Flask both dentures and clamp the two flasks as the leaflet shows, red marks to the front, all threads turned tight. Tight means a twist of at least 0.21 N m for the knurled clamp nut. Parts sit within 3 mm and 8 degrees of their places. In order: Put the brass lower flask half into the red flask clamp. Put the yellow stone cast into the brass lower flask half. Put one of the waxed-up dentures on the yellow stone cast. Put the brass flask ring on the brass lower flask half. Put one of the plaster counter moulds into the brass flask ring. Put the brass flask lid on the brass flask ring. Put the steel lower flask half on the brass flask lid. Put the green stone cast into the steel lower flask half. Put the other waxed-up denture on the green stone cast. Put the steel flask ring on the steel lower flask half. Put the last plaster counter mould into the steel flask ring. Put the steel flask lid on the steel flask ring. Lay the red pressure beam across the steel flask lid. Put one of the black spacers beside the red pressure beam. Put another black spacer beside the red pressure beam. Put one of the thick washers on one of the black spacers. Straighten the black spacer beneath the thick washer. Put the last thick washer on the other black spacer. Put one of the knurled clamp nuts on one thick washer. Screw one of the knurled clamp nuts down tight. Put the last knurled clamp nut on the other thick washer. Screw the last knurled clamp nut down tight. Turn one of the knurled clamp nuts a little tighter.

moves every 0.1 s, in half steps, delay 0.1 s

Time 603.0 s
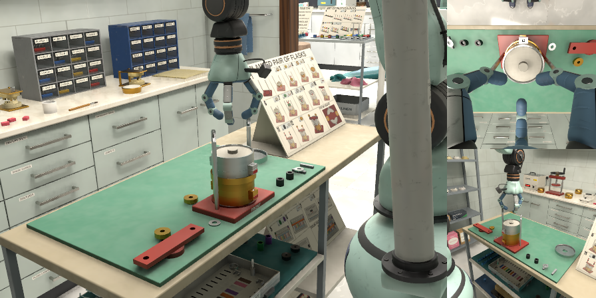C519 R506570511502600499409501458048t500468633i527516632m472516632e566467466

R514486598502500501500
R516520607
R516542605502500501500
R516558601
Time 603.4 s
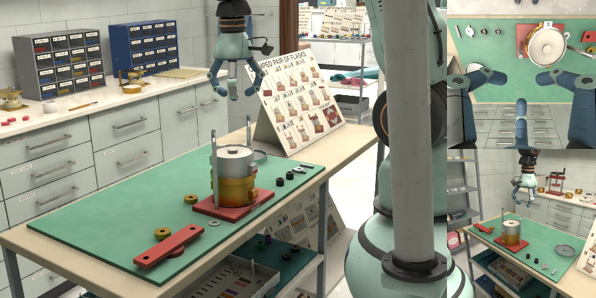C519 R509568531501600499409501458048t500468633i527516632m472516632e561470475

R516566594
R515572590502500501500
R515574590
R513574589
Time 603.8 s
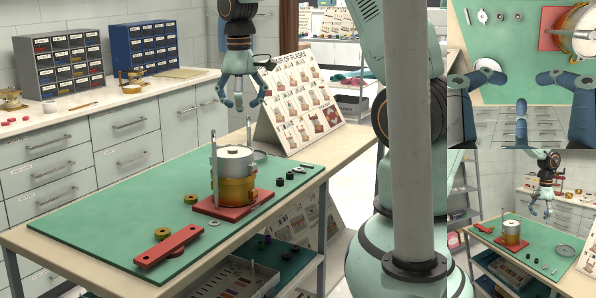C519 R512582551501600498409500458048t500468633i527516632m472516632e554478491

R514574587
R514576587
R513574585
R513570579
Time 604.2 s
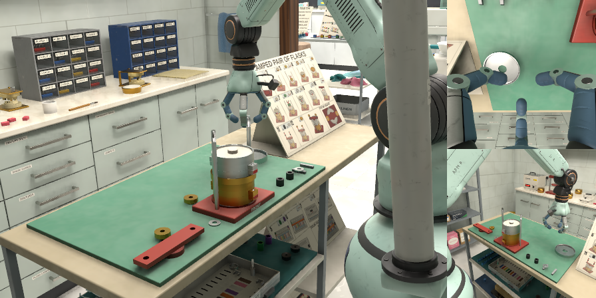C519 R515597570501600498409500458048t500468633i527516632m472516632e549491507

R511564565
R506554538
R503540516
R501520503
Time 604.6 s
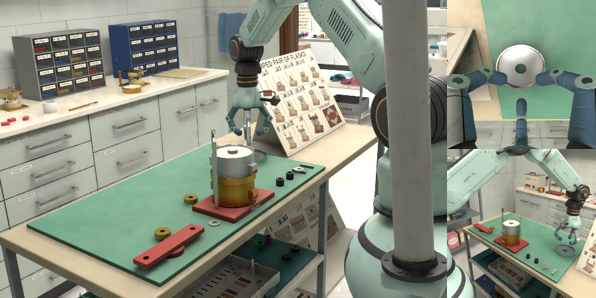C519 R516610581501600499409500458048t500468633i527516632m472516632e548500516

hold
hold
R500512500502500501500t500499502i504502505m497502505
R501524498t500494509i511506513m490506513
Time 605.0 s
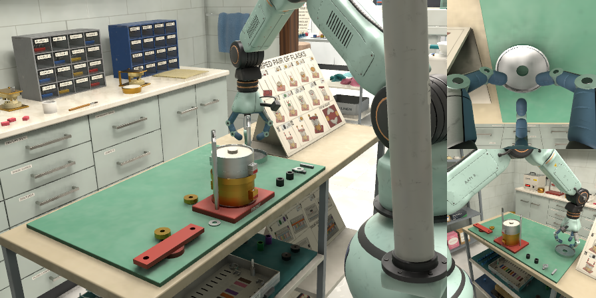C519 R517611581500600500409500458048t500468633i527516633m472516632e547501516

R501530498t500478513i520511512m481511512
R498530499t500467511i523513508m478513508
R498528499i521512503m479512503
R500524500t500485501
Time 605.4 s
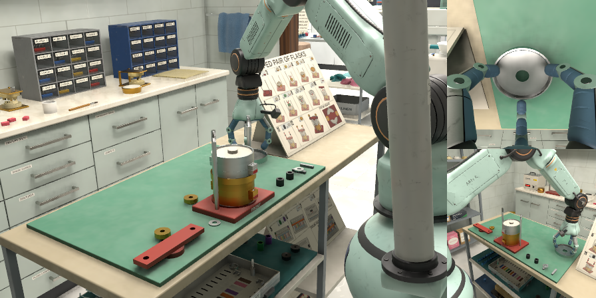C519 R516618581500600500409500458098t500442647i549528646m452528646e546504518

R500516500m493504500
hold
Rt500499500
hold
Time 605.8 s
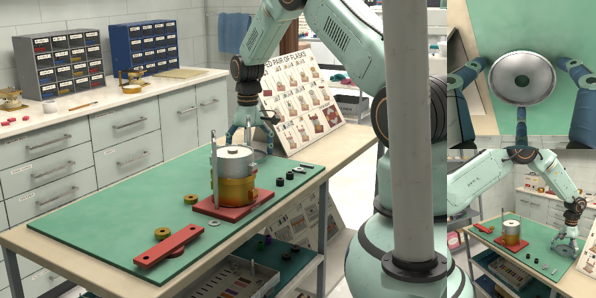C519 R516620581500600500409500458119t500433647i558534647m442534646e546505519

Rt500508500i495497500m506497500
Rt500513500i490494500m511494500
Ri490494500m511494500
Ri496497500m505497500
Rt500493500
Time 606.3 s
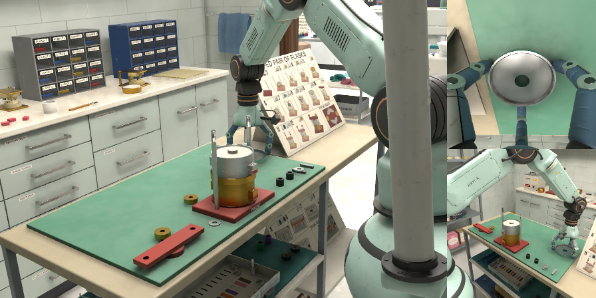C519 R516620581500600500409500458101t500442647i552530646m450529646e546505519

Rt500503500i486492500m514492500
Rt500515499i473485497m526485497
Rt500525498i465480493m534480493
R502496501t500522498
R502478494m534481493
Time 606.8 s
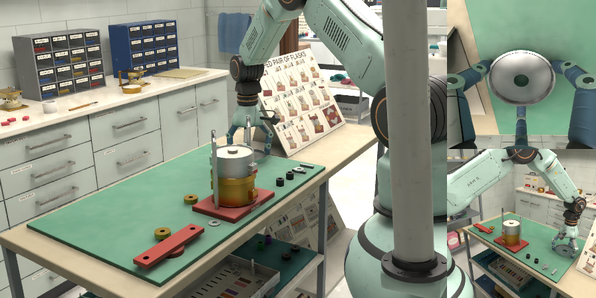C519 R516620581500600500409500458098t500442647i550528647m451527647e546504519

R498458487m534482493
R496442469i467483494m533483493
R492436455
R493436449
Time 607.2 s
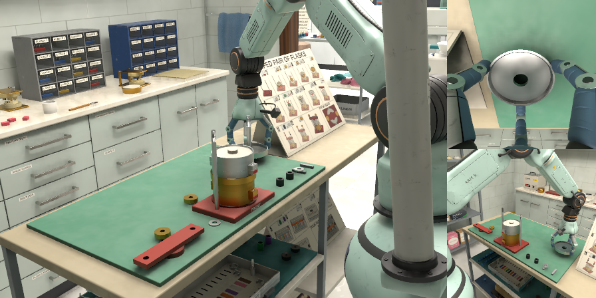C519 R516612576500600500409500458098t500441647i550527647m452526647e547496512

R493438449500500500500
R493440449
R491440448
R493438447
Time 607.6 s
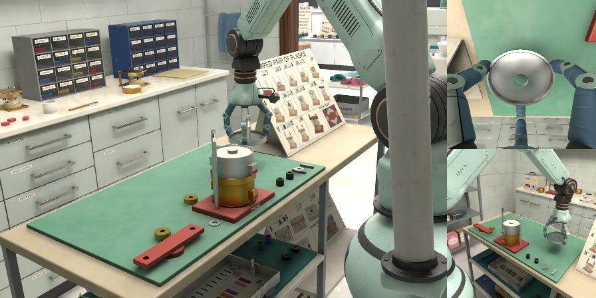C519 R514599565500600501409500458098t500441647i550527647m452527647e550486501

R493440447
R493440449
R492440451
R493438449
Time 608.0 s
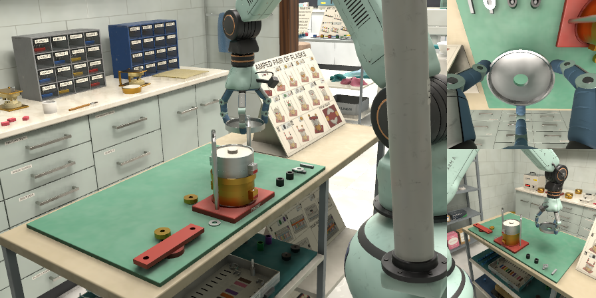C519 R512586554500600501409500458098t500441647i550527647m452527647e554478490

R493440449
R493440449
R493442449i466484494m534484493
R491442448
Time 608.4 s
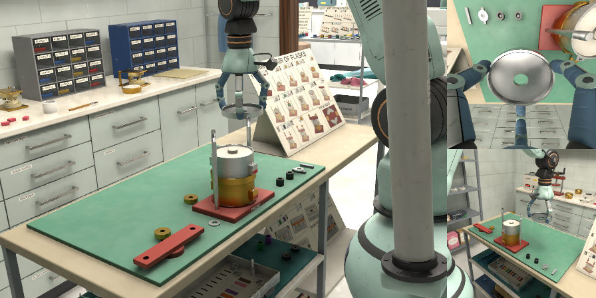C519 R511574543500600501409501458098t500441647i550527647m452527647e559472479

R491444446
R493448442
R491452440497500501500
R489456435
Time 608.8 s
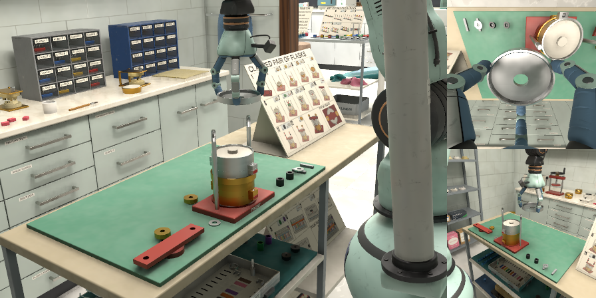C519 R509563531500600501409501458098t500442647i550527647m452527647e565468470

R488464430
R490476426500500500500
R489490428
R491518440
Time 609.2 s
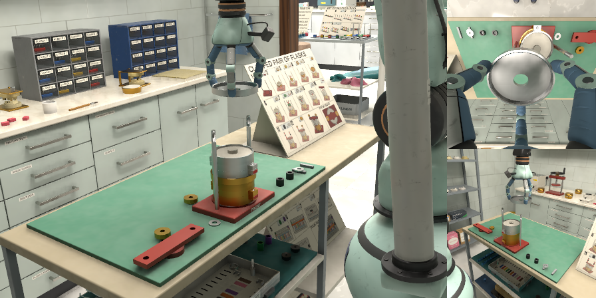C519 R506557515500600501409500459098t500442647i550527647m452527647e571466462

R494544458
R495564479
R498572493
R500574500
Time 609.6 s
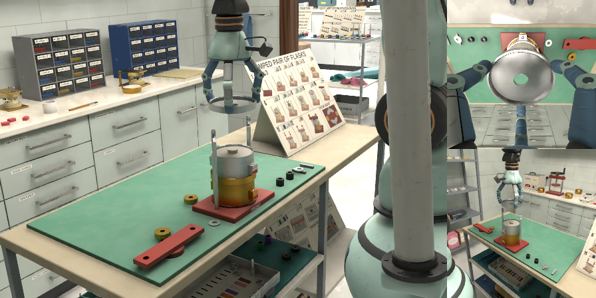C519 R505568508500600501409500459098t500442647i550527647m452527647e568466464

R500570500
R500560500
R500544500
R501522498
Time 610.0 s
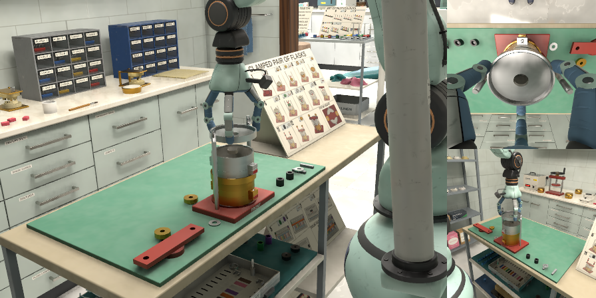C519 R505582508500600500409500458098t500442647i550527647m452527647e562468468

hold
hold
hold
hold
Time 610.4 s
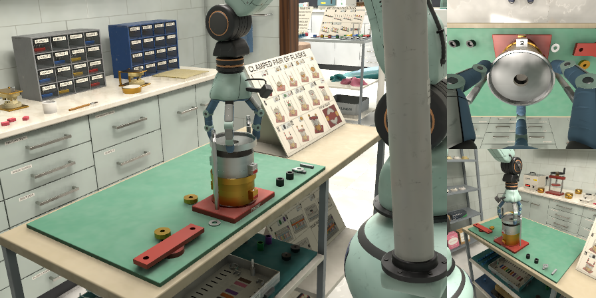C519 R505584507500600500409500458098t500442647i550527647m452527647e562468468

R500500500
R498504499
R498504499
R498504499
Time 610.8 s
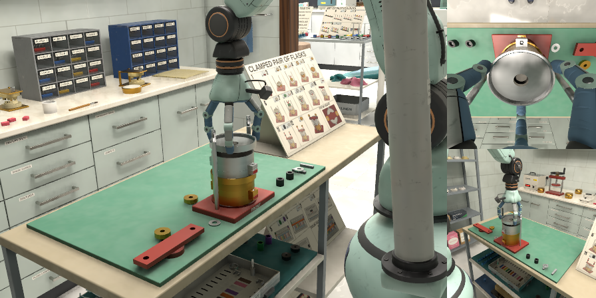C519 R505585508500600500409500458098t500442647i550527647m452527647e561469469

R500506500
R500506500
R501506498
R501506498
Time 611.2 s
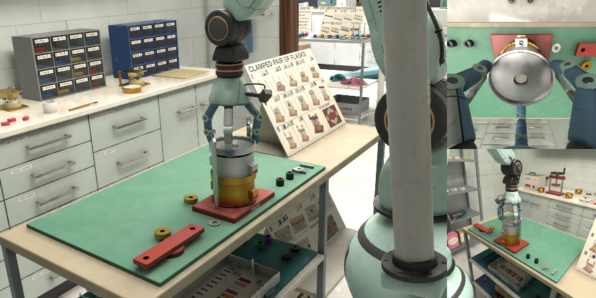C519 R505587507500600500409500458098t500442647i550527647m452527647e560469469

R500506500
R502504501
R502502501
hold
R500496500t500522499i465484494m534484493
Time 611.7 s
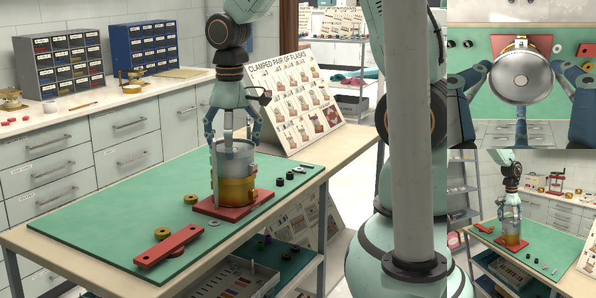C519 R505588507500600500409500459098t500442647i550528647m452527647e559469470

hold
R500498500
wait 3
R500500500t500520498i465484493
Rt500517500i471487497m529487497
R500500500t500506503i485494502m515494502
Rt500491503i505505504m494505504
Rt500479500i515510501m484510501
Rt500479498i520512498m479513498
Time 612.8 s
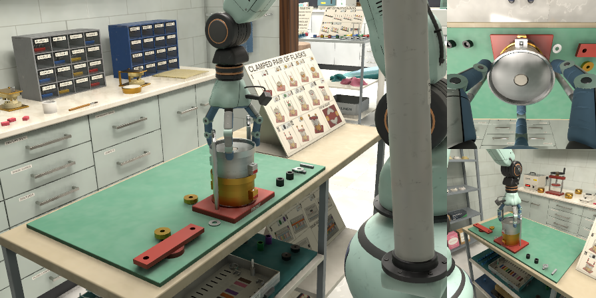C519 R505588507500600501409500458105t500437650i552530650m449530650e559469470

Rm483509496
hold
Rt500497499
Rt500501500i499499500m501499500
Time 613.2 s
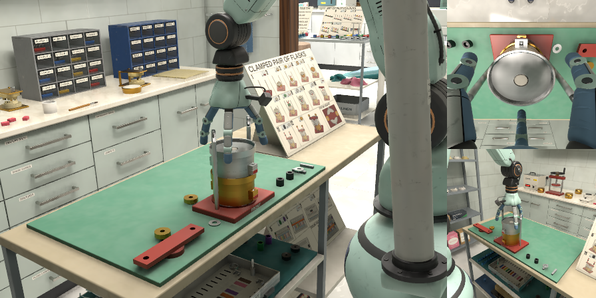C519 R505588507500600501409500459142t500419647i570540647m430540647e559469470

R501486498t500512499i490494500m510494500
R499464497m510494500
R493442485500486500500t500510499i491495499m509495499
R482428466501470498500t500507499i491495499m509495499
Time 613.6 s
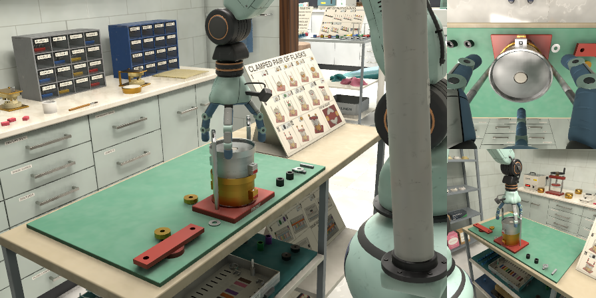C519 R505583507500600501409500458125t500430647i561535647m439535647e563468467

R469426445501452498500t500506500i491495500m510494500
R460432427498438499500t500506500i490494500m511494500
R456446419498430499500t500506500i490494500m511494500
R455460416498424499500t500507500i490494500m511494500
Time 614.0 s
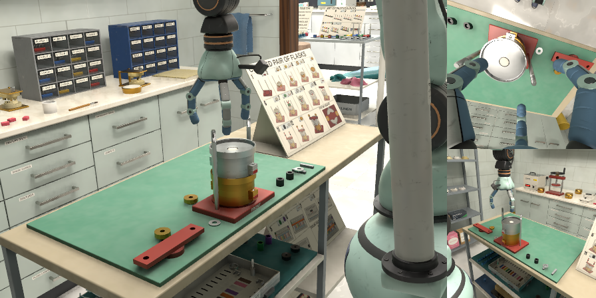C519 R497568494500600501433501426103t500437646i550529647m451528647e568466462

R454484418498420499500t500508500i490495500m505497500
R457510423498418499500t500508500i496498500m504497500
R461542431498418499500t500509500i496498500m503498500
R465568437498420499500t500509500
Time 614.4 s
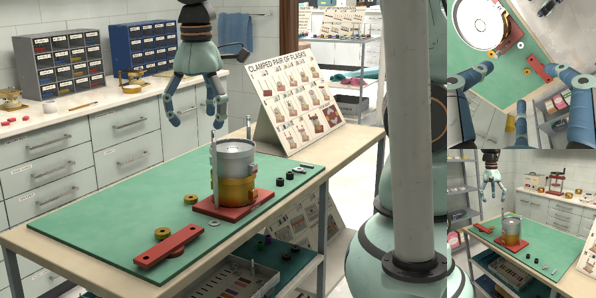C519 R488566477500600501486501401083t500447646i541524647m458524646e563467461

R469586445497424501500t500501500i493496499m506497499
R472596452499428502500t500501500i499499500m501500500
R475600455499430502500t500506499i494496499m506496499
R476600453499432502500t500501500i502501500m499501500
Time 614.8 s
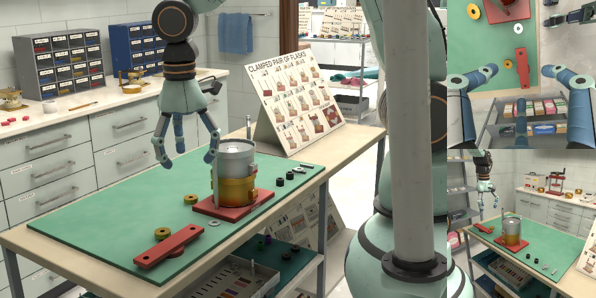C519 R482585465501600501542501409074t500451646i537521646m462522646e549472461

R477596458499436502500t500502500
R480590461500440500500m497502501
R486574472500458500500
R492556487499478502500
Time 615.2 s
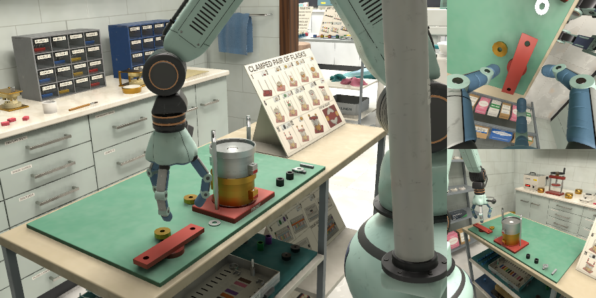C519 R477605456501600501578500438074t500454646i538522646m461522646e534479458

R499532497
hold
R500502500
hold
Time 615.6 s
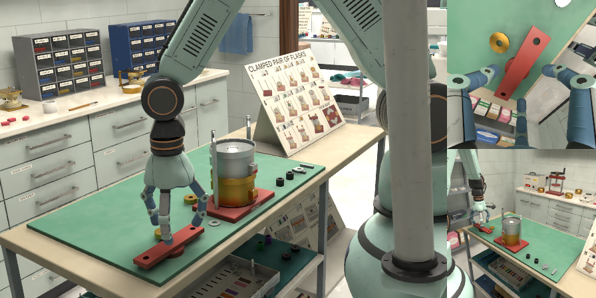C519 R476610455500600501581501442074t500455646i539522646m461523647e532481458

hold
R499510502
R497522501498500499500
R496532501
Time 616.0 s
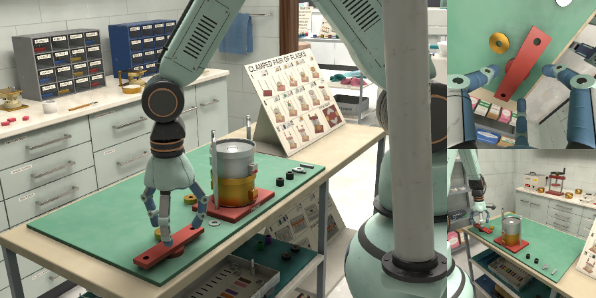C519 R476613455500600500582500442074t500455646i539522646m461523647e530482459

R496536501
R498532499
R500528500
R500518500
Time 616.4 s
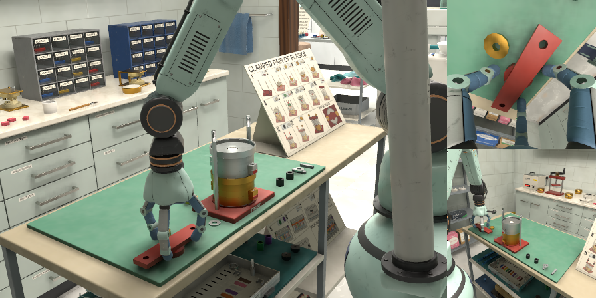C519 R475620455500600500581500442074t500455646i539522646m461523647e525486459

hold
hold
Rt500502500i498499500m502499500
Rt500505500i496498500m504497500
Rm504497500
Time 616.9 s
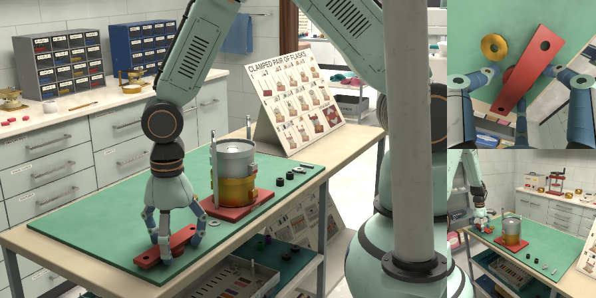C519 R475620455500600500581500442071t500457646i537521646m462522647e524486459

Rt500505500i496498500m504497500
Rt500505500i496498500m505497500
Rt500505500i496498500
Rt500505500i496498500m501500500
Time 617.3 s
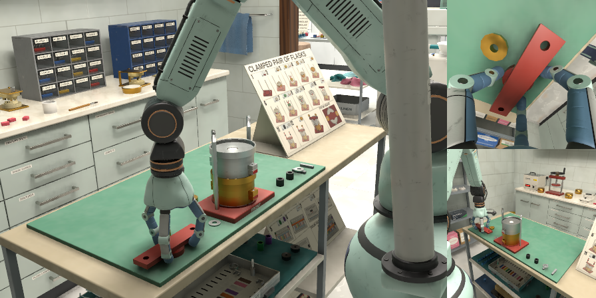C519 R475620455500600500581500442060t500462647i533520646m467519647e524486459

Rt500499500i496497500m499500500
hold
Ri496497500
Ri496497500
Ri496496500
Ri499498500
Rt500509498i490492496m512493497
Rt500521494i476485489m525485490
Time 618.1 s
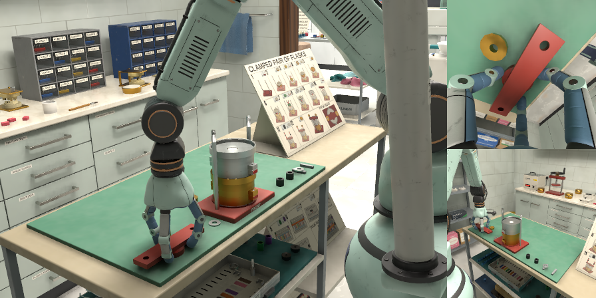C519 R475620455500600500581500442059t500461647i529518647m466519647e525486459

Rt500530488i466478479m535479481
Rt500530488i472478482m527480484
R498500499t500531488i480478486m519480488
R498498499t500526490i476480483m524481485
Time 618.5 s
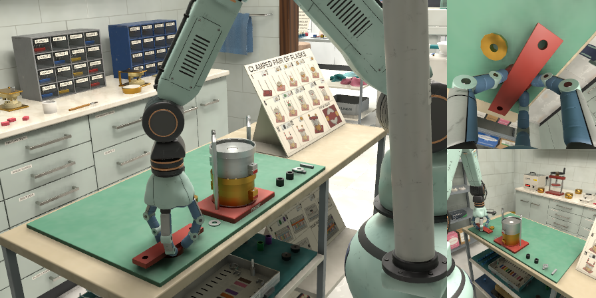C519 R475620455500600500581500442036t500469644i516516643m482516643e525486459

R500494500m524481484
R500490500498502499500
R501480503498506499500
R502468505500514500500
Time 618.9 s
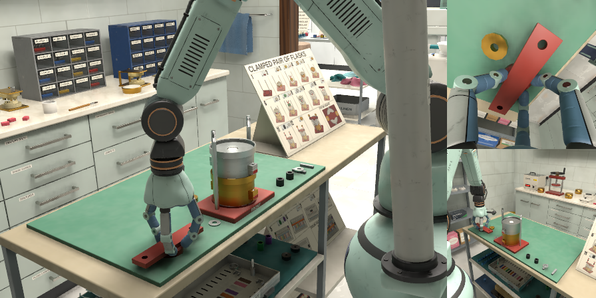C519 R475619455500600500581500441036t500468645i515515644m482515644e526485459

R505448510500532500500
R509434516500552500500
R510428518500562500500
R512426521500566500500
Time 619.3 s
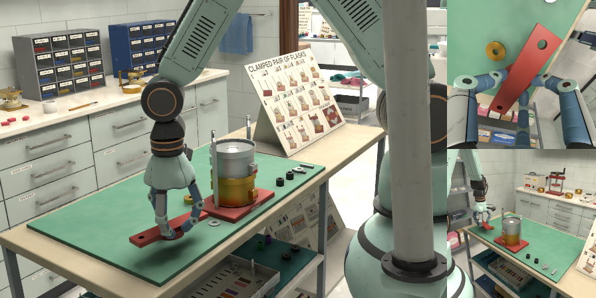C519 R477608458500600500560500420036t500468645i515515644m482515644e535479460

R510426520500566500500
R510426520500566500500
R510428520500568500500
R512428521500566500500
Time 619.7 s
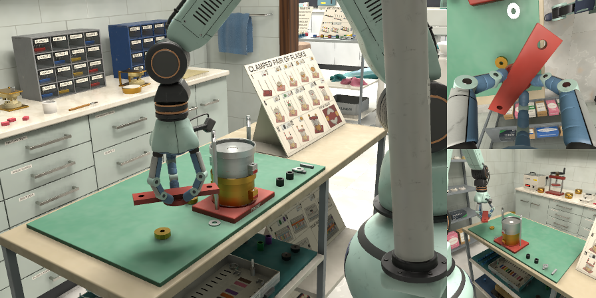C519 R479593462500600500515500401036t500468646i515515644m482515644e546473461

R511430523500566500500
R513432524500566500500
R514438526500566500500
R515442531500566500500
